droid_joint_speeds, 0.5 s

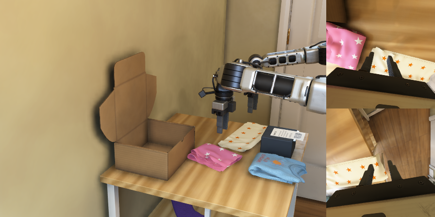R joints 89 33 -100 67 -87 80 25, 555 -223 66, 0 0 -100, 16 -99 0, 40. L joints 94 11 -109 67 101 -75 64, 526 50 64, -1 0 -100, 18 -98 0, 38. Torso joints 359. Base. Camera -257 1237 652, 64 -69 -34, -74 -68 0

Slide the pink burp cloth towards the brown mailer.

[-0.01, 0.00, 0.00, -0.01, 0.00, -0.01, 0.00, 0.63, 0.05, 0.20, -0.07, 0.25, -0.01, 0.07, 0.66, 0.59, 0.007, 0.000, 0.000, 0.000]
